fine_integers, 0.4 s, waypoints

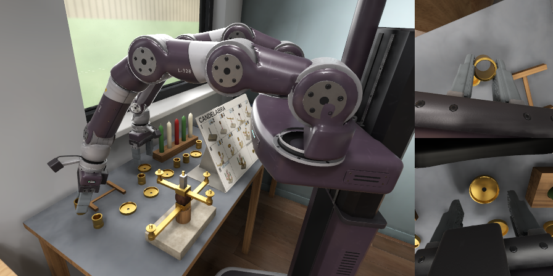R 551 -207 61, 0 0 -100, -32 -95 0, 68. L 614 120 88, 29 19 -94, 57 -82 1, 29. Base. Camera 216 614 582, 8 -89 -44, -99 -12 5
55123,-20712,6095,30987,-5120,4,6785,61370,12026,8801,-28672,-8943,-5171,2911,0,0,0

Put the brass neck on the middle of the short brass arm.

55120,-20696,6103,30990,-5120,23,6785,50068,10324,18116,-27336,-11632,-4796,0,1,-10,6
